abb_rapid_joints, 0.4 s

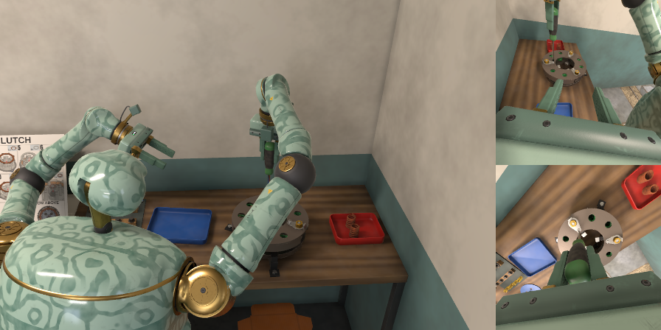R joints 148 29 -117 62 -102 127 -10, 610 -262 269, 2 0 -100, -12 -99 0, 29. L joints 96 35 -46 108 -90 78 142, 494 9 286, 0 -91 -42, -100 0 0, 52. Torso joints 169. Base. Camera -515 -482 991, 81 21 -55, 26 -97 2
T_ROB_R: MoveAbsJ [147.9,29.3,-116.9,62.4,-102.5,126.8,-10.0], vmax, fine, tool0;
T_ROB_R: g_MoveTo 28.9;
T_ROB_L: MoveAbsJ [96.3,34.6,-46.3,108.2,-90.2,77.6,141.9], vmax, fine, tool0;
T_ROB_L: g_MoveTo 52.4;
Set_torso [168.9];
Set_base [0.0,0.0,0.0];

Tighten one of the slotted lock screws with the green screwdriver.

T_ROB_R: MoveAbsJ [146.4,29.0,-114.8,61.1,-105.9,129.3,39.8], vmax, fine, tool0;
T_ROB_R: g_MoveTo 0.0;
T_ROB_L: MoveAbsJ [96.4,34.6,-46.3,108.1,-90.2,77.6,141.9], vmax, fine, tool0;
Set_base [0.0,-0.1,0.0];
